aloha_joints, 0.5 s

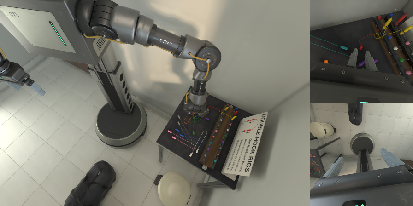R joints 114 4 -92 136 -72 17 -135, 313 -47 1188, 0 0 -100, 0 -100 0, 110. L joints -27 75 -37 84 -52 -42 43, 19 734 826, -42 52 -75, 77 64 1, 23. Torso joints 889. Base. Camera 524 557 1689, -47 -15 -87, -25 97 -3
[-0.467, 1.317, -0.638, 1.467, -0.911, -0.736, 0.744, 0.21, 1.998, 0.070, -1.600, 2.378, -1.256, 0.291, -2.364, 1.00, 0.889, 0.000, 0.000, 0.000]

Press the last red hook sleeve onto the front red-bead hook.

[-0.255, 1.091, -0.683, 1.172, -1.099, -1.029, 0.694, 0.21, 1.997, 0.070, -1.600, 2.379, -1.256, 0.291, -2.362, 1.00, 0.889, 0.000, 0.000, 0.000]
